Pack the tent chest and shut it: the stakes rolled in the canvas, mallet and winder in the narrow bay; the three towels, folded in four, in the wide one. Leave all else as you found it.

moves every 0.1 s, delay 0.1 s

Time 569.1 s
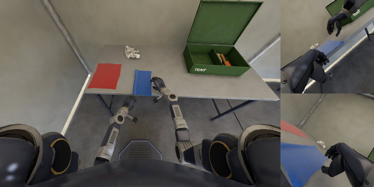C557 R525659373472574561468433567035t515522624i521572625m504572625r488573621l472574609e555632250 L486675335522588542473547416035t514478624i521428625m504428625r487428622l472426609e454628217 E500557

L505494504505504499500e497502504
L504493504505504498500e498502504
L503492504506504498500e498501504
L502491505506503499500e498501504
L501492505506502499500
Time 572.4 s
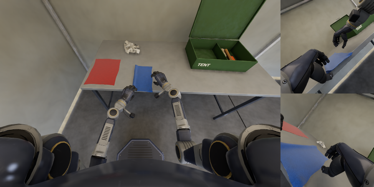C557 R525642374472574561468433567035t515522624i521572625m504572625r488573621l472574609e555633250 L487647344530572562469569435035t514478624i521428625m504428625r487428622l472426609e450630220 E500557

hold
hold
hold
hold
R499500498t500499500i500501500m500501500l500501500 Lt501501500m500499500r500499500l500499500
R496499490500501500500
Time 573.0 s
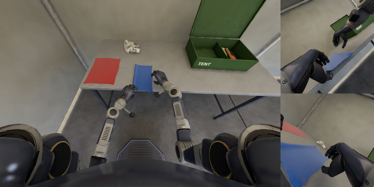C557 R525641373472574561468433567035t515522624i521572625m504572625r488573621l472574609e555632250 L487646344530572562469569435035t514478624i521428625m504428625r487428622l472426609e450629220 E500557

R493499480t500498500i500502500m500502500r500501500l500502500 L500500499t500502500i500499500r500498500l500498500
R492500472501502501500i500501500m500501500 L500501499m500499500
R491500469501503501500t500497500i500502500m500502500r500502500l500502500 Lt500502500i500498500m500498500r500498500l500498500
R489500469501502501500r500502500 L500502499
R489500472502502501500t501497500i500502500m500502500r500503500l500502500 L500503500t500502500i500497500m500498500r500498500l500498500
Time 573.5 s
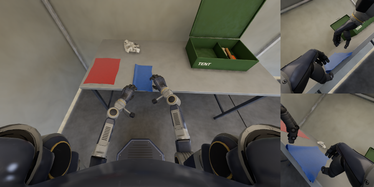C557 R522641361473574562471432568040t514520624i521574625m504574625r488574621l472577609e552633239 L488646344530572562469569435039t515480624i521426625m504426625r487425622l472423609e450629220 E500557

R491501477502502501500 L500503500t500502500
R492501483501502500500t500497500i500503500m500503500r500503500l500503500 L500503500t500504500i500497500m500497500r500497500l500497500
R493505490502501501500 L501505503501500500500t500503500
R494510495503501501500t500497500i500504500m500504500r500504500l500504500 L502507507502500500500t500504500i500497500m500496500r500496500l500496500
R496516497502501501500t500497500 L504508511503500499500i500497500
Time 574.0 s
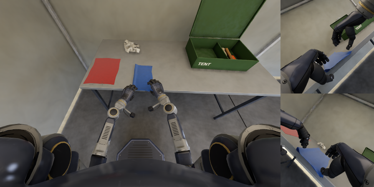C557 R517644352474570566475429566047t515516624i521578625m504578625r488579621l472580609e550631226 L488649346530571563469570436048t515485624i521422625m504422625r487421622l472419609e449630222 E500557

R497519498502501501500 L505508514503500499500
R498519498503501501500t500498500i500502500m500502500r500502500l500502500 L505508516503500499500t500502500i500498500m500498500r500498500l500498500
R498517498503500501500 L504507516503500499500
R499514500503500501500t500499500 L503505515503500499500
R500508504 L501503512502500499500
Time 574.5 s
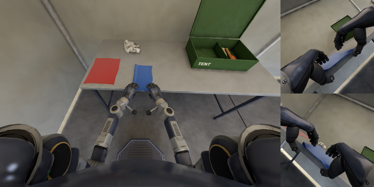C557 R516653352473567570477425562053t515513624i521581625m504581625r488582621l472584609e551631225 L491653355532567567470574440053t515487624i521419625m504419625r487418622l472416609e447632231 E500557

R501503509502500500500 L500501510502500499500
R501501512502500500500 L500500509502500499500
R501501513502500501500 L500500508
R501501510 L500499505501500499500
R501499507 L500498502
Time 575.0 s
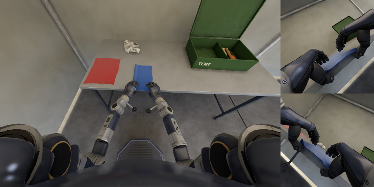C557 R516654358473564572478423560053t515513624i521581625m504581625r488582621l472584609e551632231 L491654360533565569472576442053t515487624i521419625m504419625r487418622l472416609e446633236 E500557

R500495503 L500495501501500500500
R500492501 L500492500
R500492500 L500492500
R500492500 L500493499
R500493500 L500494499
